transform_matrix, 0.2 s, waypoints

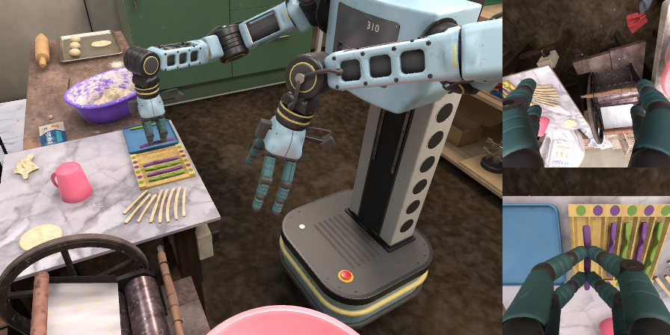R 559 -280 667, 0 0 -100, 8 100 0, 0, tips 19 -6 132, 19 8 133, -19 7 133, -19 -7 133. L 471 172 800, 31 -13 -94, 38 92 0, 112, tips 19 66 131, 19 -66 131, -19 -66 131, -19 66 131. Base. Camera 749 654 1259, -37 -70 -61, -88 47 -1
right matrix: -0.997 0.078 -0.001 0.559 0.078 0.997 0.002 -0.280 0.001 0.002 -1.000 0.667; gripper: 0.000; thumb: 0.019 -0.006 0.132; index: 0.019 0.008 0.133; middle: -0.019 0.007 0.133; ring: -0.019 -0.007 0.133
left matrix: -0.870 0.381 0.314 0.471 0.359 0.924 -0.128 0.172 -0.339 0.001 -0.941 0.800; gripper: 0.112; thumb: 0.019 0.066 0.131; index: 0.019 -0.066 0.131; middle: -0.019 -0.066 0.131; ring: -0.019 0.066 0.131
base: 0.000 0.000 0.000

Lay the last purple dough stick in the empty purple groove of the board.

right matrix: -0.997 0.083 0.002 0.564 0.083 0.997 0.004 -0.264 -0.002 0.004 -1.000 0.654; thumb: 0.019 -0.001 0.130; index: 0.019 0.000 0.129; middle: -0.019 -0.002 0.130; ring: -0.019 0.001 0.130
left matrix: -0.870 0.381 0.313 0.471 0.359 0.924 -0.128 0.172 -0.338 0.002 -0.941 0.800
